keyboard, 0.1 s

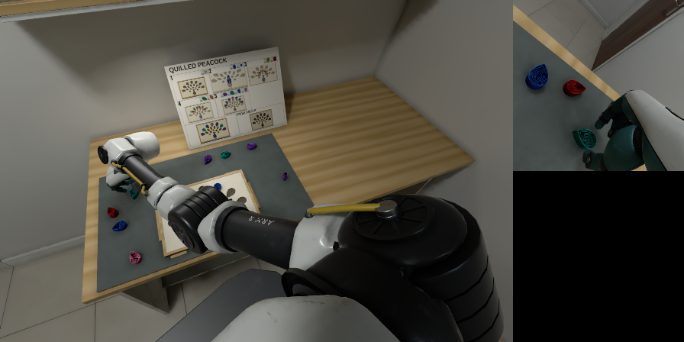R -400 660 424, -3 99 17, -98 0 -22, 20, tips 15 23 125, 15 71 126, 6 44 74, -10 40 66, -21 40 60. Base. Head -40 52. Camera 700, 1 80 60, 100 -1 0

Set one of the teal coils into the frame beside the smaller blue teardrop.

> f4
